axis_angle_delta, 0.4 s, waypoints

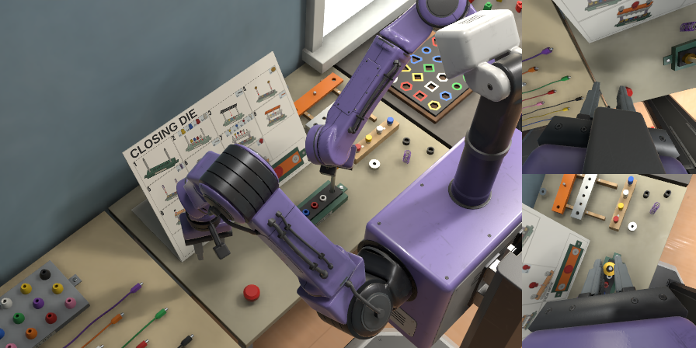R 401 -82 146, 25 -43 -87, -86 -50 0, 22. L 430 262 132, 0 0 -100, -50 -87 0, 33. Base. Camera -234 704 1496, 43 -39 -81, -69 -72 -2

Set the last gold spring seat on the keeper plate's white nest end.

right position: 0.0 0.0 -4.0; gripper: 1.2
left position: 0.0 0.0 0.0
base: 0.0 0.0 0.0
